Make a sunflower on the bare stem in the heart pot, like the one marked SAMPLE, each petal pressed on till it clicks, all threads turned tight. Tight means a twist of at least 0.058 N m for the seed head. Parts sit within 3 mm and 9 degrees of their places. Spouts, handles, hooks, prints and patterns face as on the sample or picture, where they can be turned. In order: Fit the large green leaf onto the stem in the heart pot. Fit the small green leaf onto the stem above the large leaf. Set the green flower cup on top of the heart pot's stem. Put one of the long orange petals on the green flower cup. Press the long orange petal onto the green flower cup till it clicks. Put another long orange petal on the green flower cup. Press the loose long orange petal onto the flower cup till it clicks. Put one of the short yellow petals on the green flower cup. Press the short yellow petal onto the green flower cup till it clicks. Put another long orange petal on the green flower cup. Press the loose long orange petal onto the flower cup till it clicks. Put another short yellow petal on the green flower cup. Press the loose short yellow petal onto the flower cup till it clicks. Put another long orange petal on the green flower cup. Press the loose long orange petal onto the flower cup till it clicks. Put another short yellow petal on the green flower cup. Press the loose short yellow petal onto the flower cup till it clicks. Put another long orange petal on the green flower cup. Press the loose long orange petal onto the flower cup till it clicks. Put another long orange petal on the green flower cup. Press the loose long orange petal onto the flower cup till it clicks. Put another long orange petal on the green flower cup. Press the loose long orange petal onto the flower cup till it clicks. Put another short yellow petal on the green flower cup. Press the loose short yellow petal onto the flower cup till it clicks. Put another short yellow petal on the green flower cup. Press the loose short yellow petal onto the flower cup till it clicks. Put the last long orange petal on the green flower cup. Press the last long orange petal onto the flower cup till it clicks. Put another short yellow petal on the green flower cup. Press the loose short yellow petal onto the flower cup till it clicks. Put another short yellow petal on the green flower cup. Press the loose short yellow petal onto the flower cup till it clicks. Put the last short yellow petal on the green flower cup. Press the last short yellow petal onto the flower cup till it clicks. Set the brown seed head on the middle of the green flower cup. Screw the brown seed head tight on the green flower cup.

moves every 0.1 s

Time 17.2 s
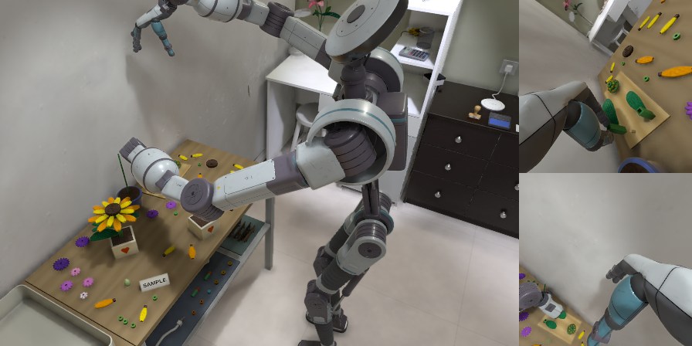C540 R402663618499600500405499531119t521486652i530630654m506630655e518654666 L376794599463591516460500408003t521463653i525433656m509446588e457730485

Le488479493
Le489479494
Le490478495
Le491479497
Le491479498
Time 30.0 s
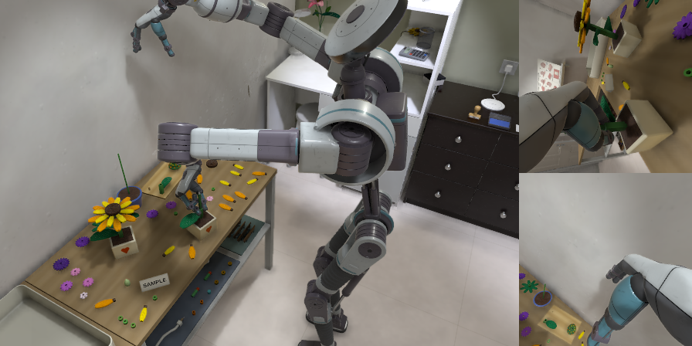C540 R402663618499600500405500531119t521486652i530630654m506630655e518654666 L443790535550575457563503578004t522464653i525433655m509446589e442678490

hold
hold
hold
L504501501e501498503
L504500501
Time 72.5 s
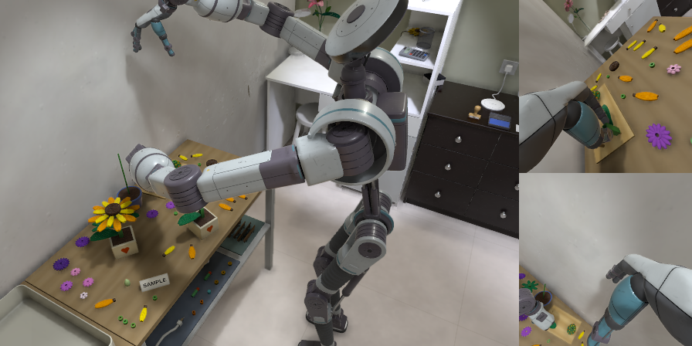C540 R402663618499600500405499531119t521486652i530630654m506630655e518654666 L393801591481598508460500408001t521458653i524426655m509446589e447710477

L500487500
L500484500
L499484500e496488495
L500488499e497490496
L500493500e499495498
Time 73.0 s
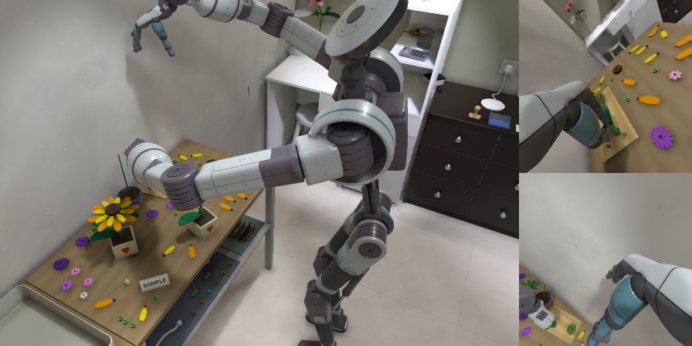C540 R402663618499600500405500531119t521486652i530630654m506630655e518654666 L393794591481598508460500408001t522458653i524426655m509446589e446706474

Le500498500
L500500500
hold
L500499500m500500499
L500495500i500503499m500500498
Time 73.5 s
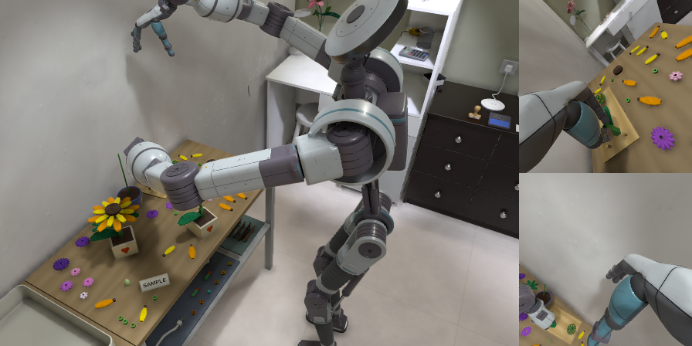C540 R402663618499600500405499531119t521486652i530630654m506630655e518654666 L393794591481598508460500408001t522458653i524426655m509446588e446705474

L502489498501501500500t500497500i501504499
L508482491501503500500m500500498
L516476483501505500500t500496499
L524471475501506500500e498480462
L529468470501507499500
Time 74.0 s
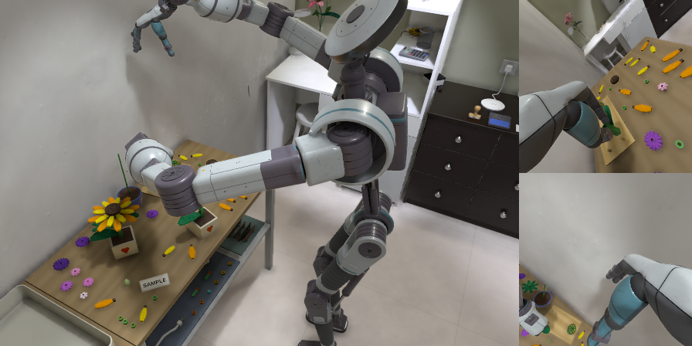C540 R402663618499600500405500531119t521486652i530630654m506630655e518654666 L401782583481598511453501412001t521457653i524427655m509446586e445699463

L532466467501507499500
L533468466501508499500e505483455
L533469466501508499500e507482456
L533469466500508498500e509484458
L534470465500508498500e512486459
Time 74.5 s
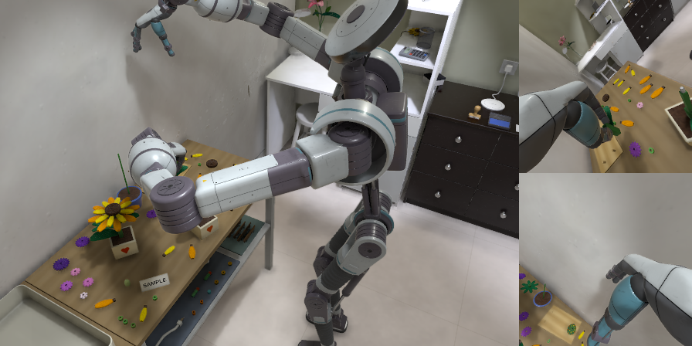C540 R402663618499600500405500531119t521486652i530630654m506630655e518654666 L418765565483597515442502419000t521457653i524427655m509446586e448689438

L534471465501508499500e513487460
L534470465501508499500e515487460
L535472464501508498500e516489462
L534473464501508498500e518489463
L533475465500508498500e518490465
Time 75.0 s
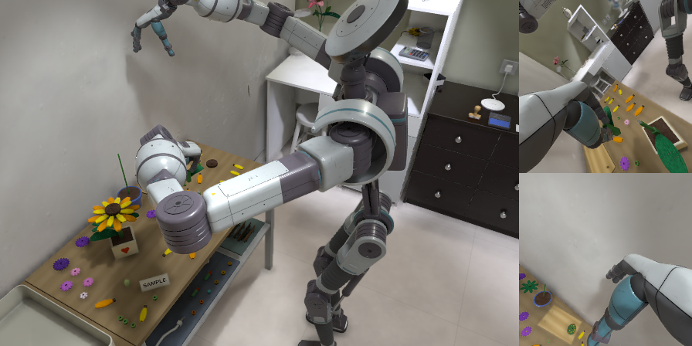C540 R402663618499600500405499531119t521486652i530630654m506630655e518654666 L436750546486597519431504428000t521457653i524427655m509446586e457683417

L530481470500507498500e517493471
L525488475500506498500e515496477
L515497485t502497500m500500499
L506508494
L501509499
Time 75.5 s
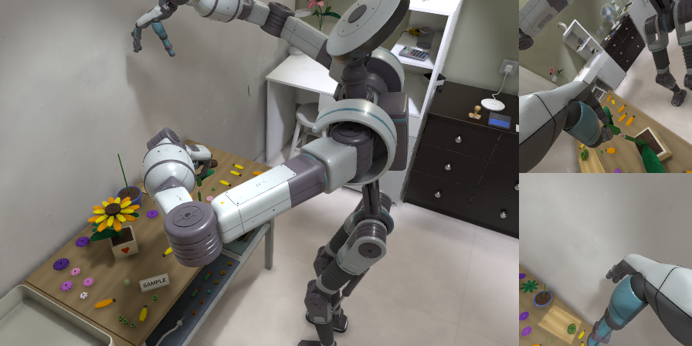C540 R402663617499600500405500531119t521486652i530630654m506630655e518654666 L446748537488597520426505433000t522457653i524427655m509446585e463681406

hold
hold
hold
hold
hold
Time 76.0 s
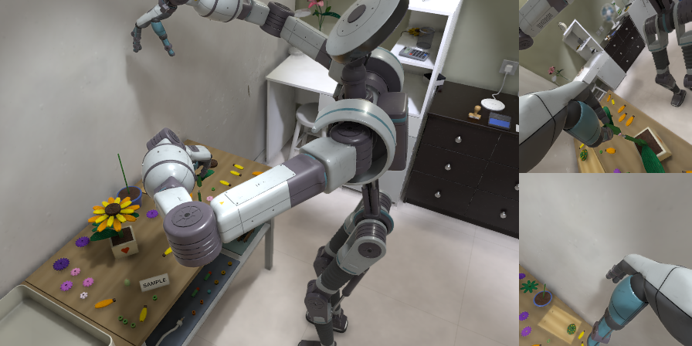C540 R402663618499600500405499531119t521486652i530630654m506630655e518653666 L446748537489597520426505433000t522457654i524427655m509446585e463681407

hold
hold
hold
hold
hold
L499504501499500502500
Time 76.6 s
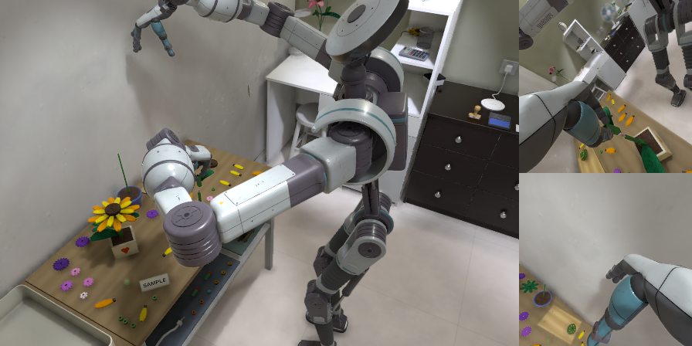C540 R402663618499600500405499531119t521486652i530630654m506630655e518653666 L445748538489597520426505433000t522457654i524427655m509446585e463681407

L499507501499500504500
L499508501499500504500
L499507500499500503500
L500506500
L500505500
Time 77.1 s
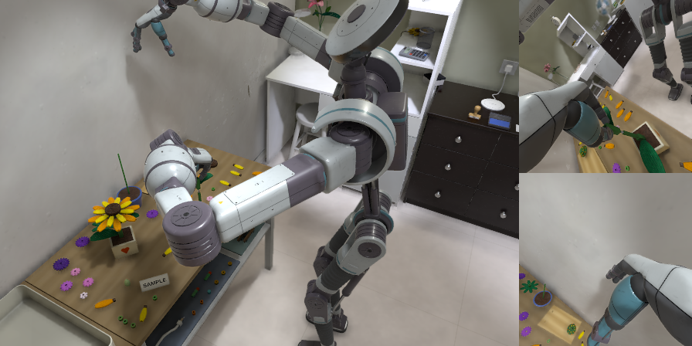C540 R402663618499600500405499531119t521486652i530630654m506630655e518653666 L445751538483597519426500433000t522457654i524427655m509446585e463682407

L500504501
L500503502
L500503502
L500503502
L500503502
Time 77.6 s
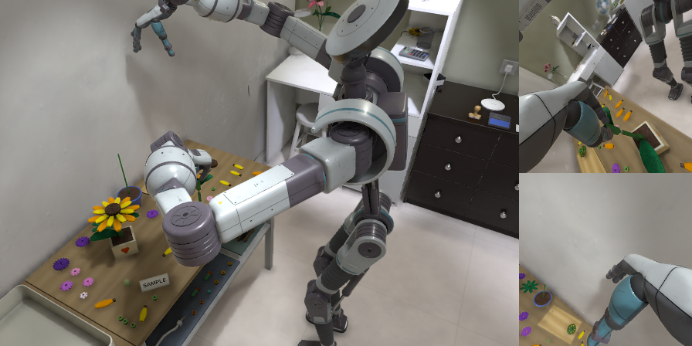C540 R402663618499600500405499531119t521486652i530630654m506630655e518653666 L445753539483597519426500433000t522457654i524427655m509446585e462683408

L501502502
L501502501
L501502499
L500502498
L499502498
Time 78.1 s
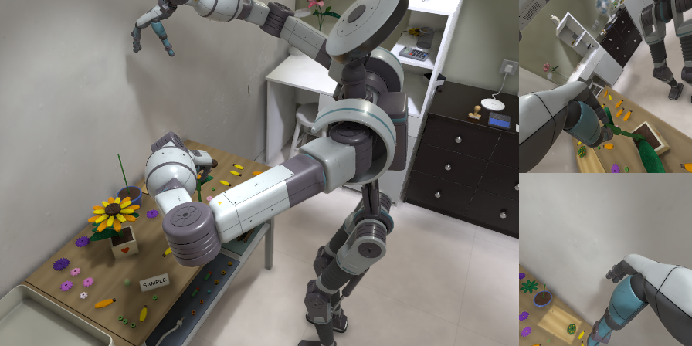C540 R402663618499600500405499531119t521486652i530630654m506630655e518653666 L445754539483597519426500433000t522457653i524427655m509446585e462683408

L499503499
L500503500
L500503500
hold
hold
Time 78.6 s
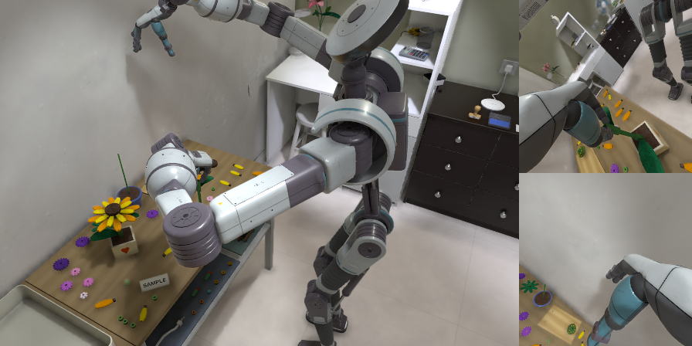C540 R402663618499600500405499531119t521486652i530630654m506630655e518653666 L445755539483597519426500433000t522457653i524428655m509446585e462684408

hold
L499505501497500498500e494497507
L498511502494500495500
L497519503490500491500
L496524503487500489500
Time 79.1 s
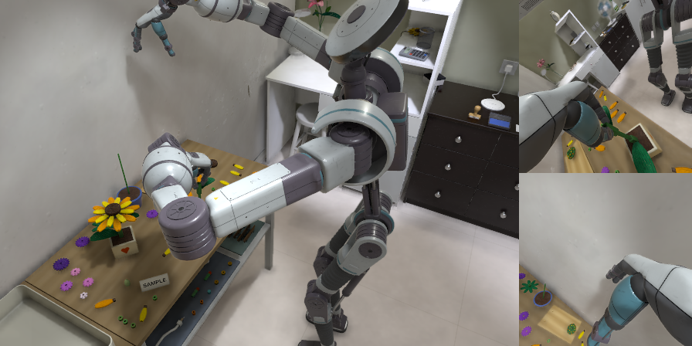C540 R402662618499600500405499531119t521486652i530630654m506630655e518654666 L445759539492599509426500433001t523458654i525429655m509446585e459684413

L496529503486500488500
L497532503486500488500e483509536
L498531503488500489500e486509532
L499528503491500492500
L501524502495500496500
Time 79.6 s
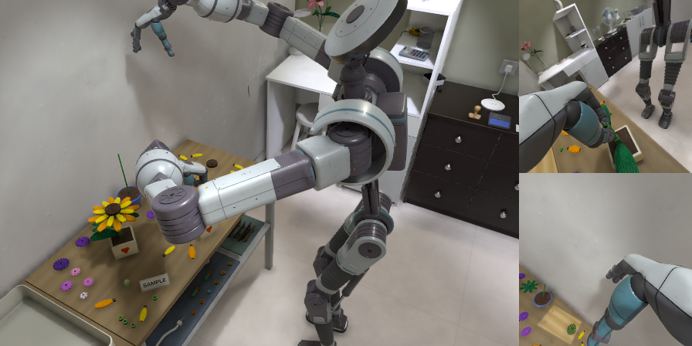C540 R402663618499600500405500531119t521486652i530630654m506630655e518654666 L444774539511599489426500433002t523461654i525430654m509446585e451689429

L501518501t499493498
L501512500
L501509500
L501506501
hold
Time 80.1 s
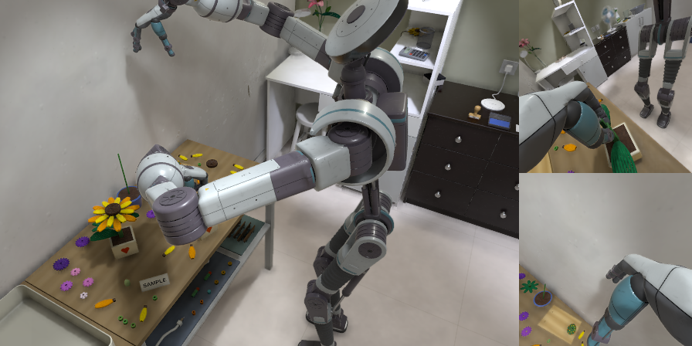C540 R402663617499600500405499531119t521486652i530630654m506630655e518654666 L444778539511599488426500433003t522461654i525430654m509446585e451692431

hold
hold
Lt500501500
Lt501501500
Lt501501500
Lt501501499i500499500
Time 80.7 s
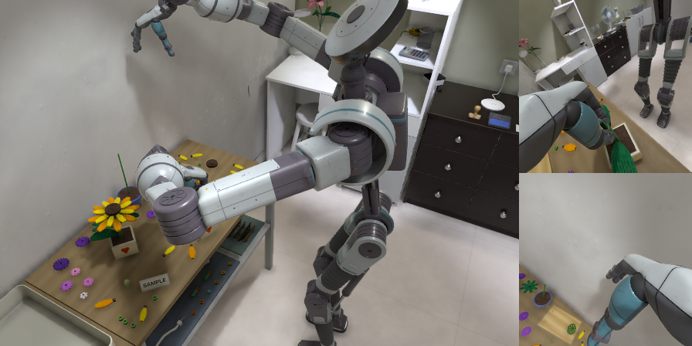C540 R402663618499600500405499531119t521486652i530630654m506630655e518654666 L444778539510599488426500433005t522464655i525432654m509446585e451692431

Lt501501500
Lt501501500
Lt500501500
hold
hold
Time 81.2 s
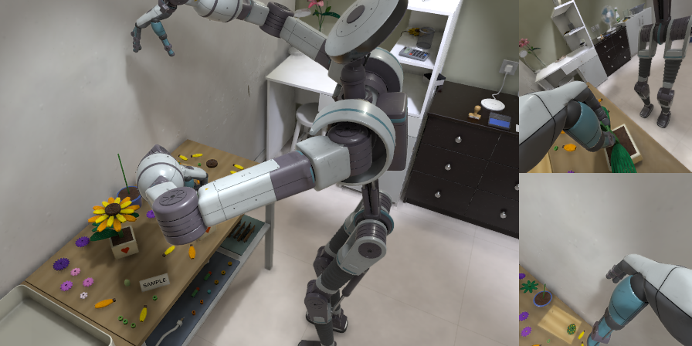C540 R402663618499600500405499531119t521486652i530630654m506630655e518654666 L444778539510599488426500433009t522469655i525434653m509446585e451692431

hold
Lt501500500i499498501
Lt501500500i500499500
Lt501500500i500499500
Lt501500500i500498500
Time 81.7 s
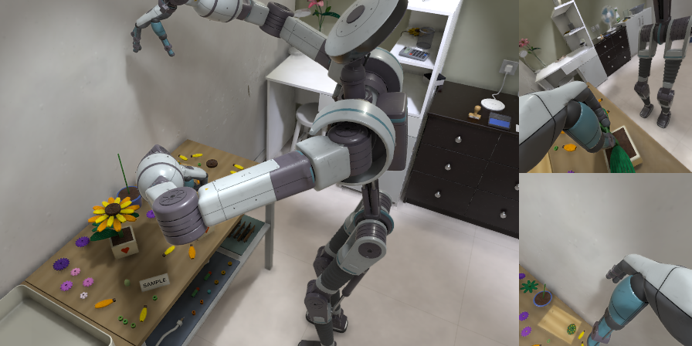C540 R402663618499600500405499531119t521486652i530630654m506630655e518654666 L444778539510599488426500433010t521471655i526436652m509446585e451692431

Lt500499500i499496501
Lt501500500
Lt501501500i499493502
Li499492502
Lt501500499i499491502
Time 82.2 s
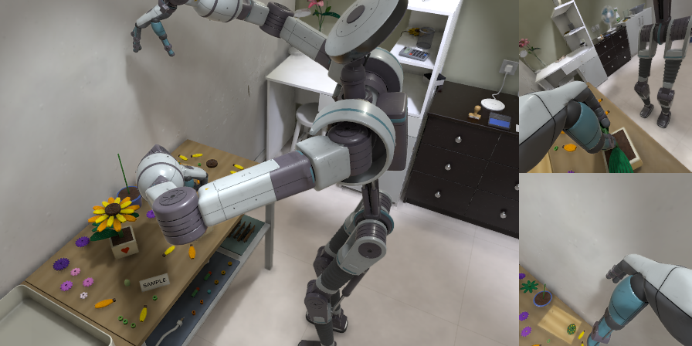C540 R402663618499600500405499531119t521486652i530630654m506630655e518654666 L444778539510599488426500433013t522473655i526435652m509446585e451692431

Li499490502
hold
Li499490503
Lt499491499i497484504m500500508
Lt500492499i498488504
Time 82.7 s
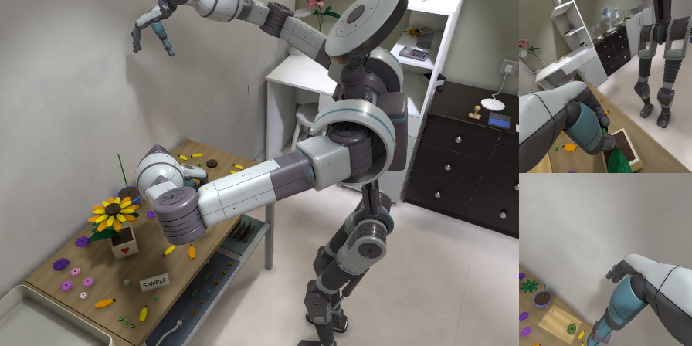C540 R402663618499600500405499531119t521486652i530630654m506630655e518654666 L444778539510599488426500433012t522472654i526433651m509446586e451692431

Lt499491499i498492503m500500504
Lt500494499m500500497
Lt500494499i499495502m500500497
L502499500t500495499i499493502m500501498
L503495501t500497499i498489502m500501501
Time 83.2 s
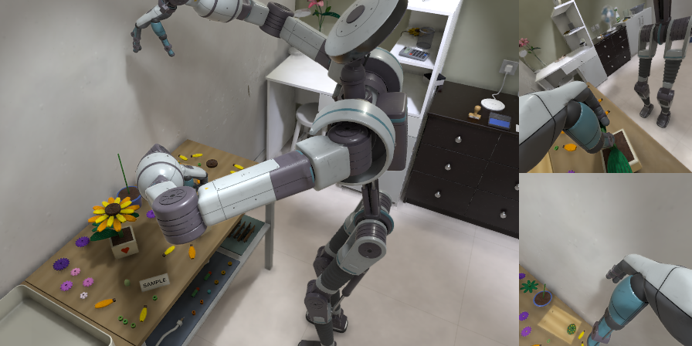C540 R402663618499600500405500531119t521486652i530630654m506630655e518654666 L444777539510599488426499433010t521468654i525431652m509445590e451691431

L502490502t500498500i498487503m500500502
L499484505i499492501e499490501
L493479509m500500502
L489476512
L486478514m500501501
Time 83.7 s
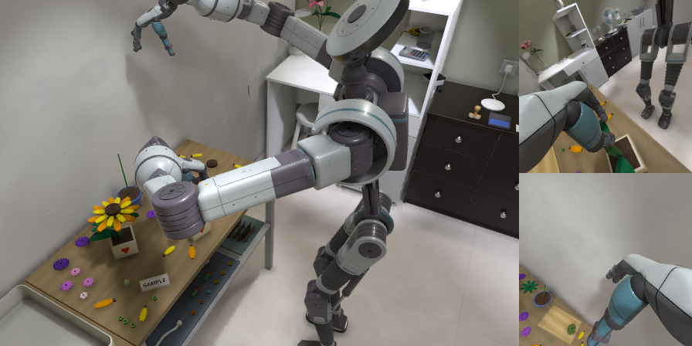C540 R402662617499600500405499531119t521486652i530630654m506630655e518653666 L442769542510599488426500433015t523467654i523418655m509445592e450688433

L485480514t498500499
L488485511t497500499
L493490507
L497496503
Lt497502500
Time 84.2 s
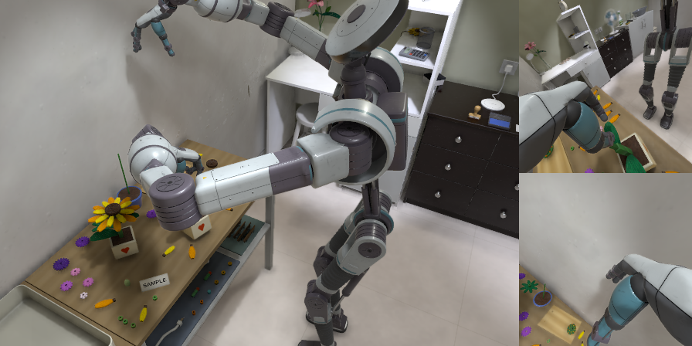C540 R402663618499600500405499531119t521486652i530630654m506630655e518654666 L437762546511599488426500433014t522466653i523418655m509446593e448686437

hold
L499500500t497502500
hold
hold
Lt497502501
